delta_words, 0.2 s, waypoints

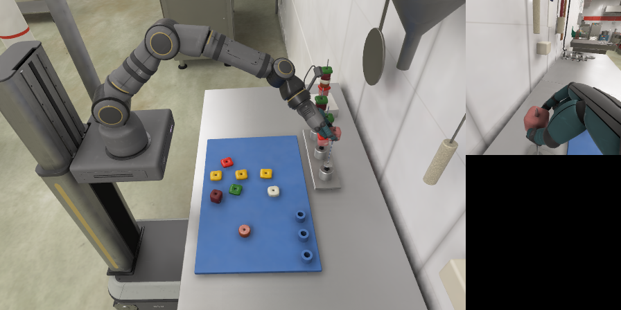R 228 599 655, 68 73 -1, -2 0 -100, 16, tips 12 19 104, 13 58 105, 5 38 53. Base. Camera 794, -5 71 70, 100 7 0

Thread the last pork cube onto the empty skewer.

R down 46 near 1 close 15t500508498i501493499m500500500 B500500500
